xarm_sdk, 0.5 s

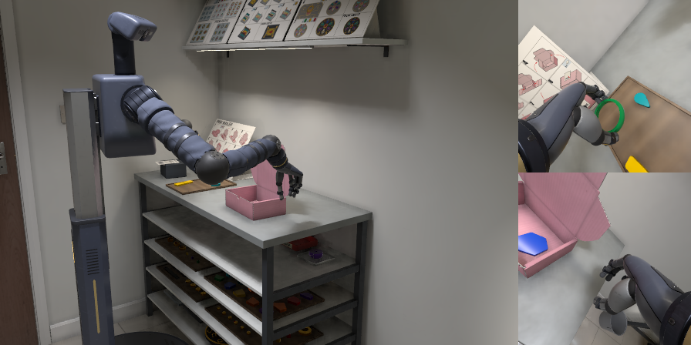R 549 -266 979, 0 0 -100, 93 36 0, 41, tips 15 19 124, 24 75 126, 6 75 125, -10 40 66, -21 39 59. L 492 469 942, 1 0 -100, -99 11 -1, 70, tips 15 -3 124, 24 -88 125, 6 -88 125, -10 -43 56, -22 -42 51. Base. Camera -213 -1735 1457, 40 89 -23, 91 -41 0
right.set_servo_cartesian([548.9, -266.4, 979.0, 179.8, 0.2, 111.4])
right.set_gripper_position(365)
right.move_thumb(14.9, 18.7, 124.3)
right.move_index(23.9, 74.8, 125.5)
right.move_middle(6.1, 75.0, 125.4)
right.move_ring(-9.7, 40.2, 66.1)
right.move_little(-21.2, 39.0, 59.4)
left.set_servo_cartesian([492.0, 468.6, 942.5, -179.2, -0.1, -96.1])
left.set_gripper_position(617)
left.move_thumb(14.5, -3.2, 124.1)
left.move_index(23.5, -87.9, 125.4)
left.move_middle(6.2, -88.0, 125.3)
left.move_ring(-9.7, -43.0, 55.7)
left.move_little(-22.0, -41.7, 50.5)
base.move(0.0, 0.0, 0.0)

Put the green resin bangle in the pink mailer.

right.set_servo_cartesian([548.7, -266.5, 979.0, 179.8, 0.2, 111.4])
right.set_gripper_position(367)
right.move_thumb(15.0, 18.5, 124.3)
right.move_index(23.9, 75.8, 125.4)
right.move_middle(6.1, 75.1, 125.4)
right.move_ring(-9.8, 40.2, 66.2)
right.move_little(-20.9, 39.0, 59.4)
left.set_servo_cartesian([494.1, 417.9, 946.3, -179.2, -0.1, -97.6])
left.set_gripper_position(487)
left.move_thumb(15.7, -15.9, 124.2)
left.move_index(23.1, -81.1, 125.4)
left.move_middle(6.3, -82.9, 124.9)
left.move_ring(-9.8, -42.5, 55.9)
left.move_little(-21.5, -41.4, 50.7)
base.move(0.1, 0.0, 0.0)
